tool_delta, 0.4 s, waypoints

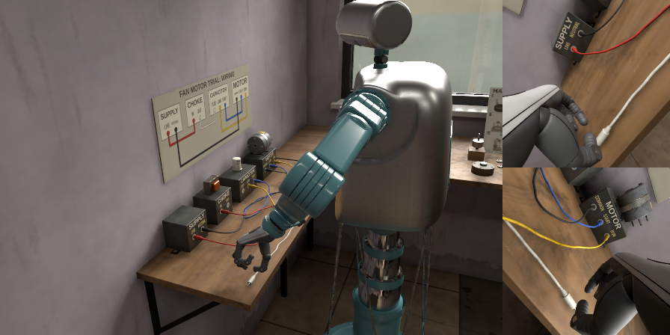R 277 668 1558, 14 94 31, -91 -1 42, 7, tips 18 31 106, 18 63 108, 6 43 74. L -39 668 884, -14 94 -31, 91 -1 -42, 7, tips 18 -31 106, 18 -63 108, 6 -44 74. Base. Camera 699, -2 38 92, 100 5 0

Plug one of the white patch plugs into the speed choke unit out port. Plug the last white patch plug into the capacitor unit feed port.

R516498528502499502501t500500500i500500500m500500500 L511504531500500498501t500500500i500500499m500500500 B500500500
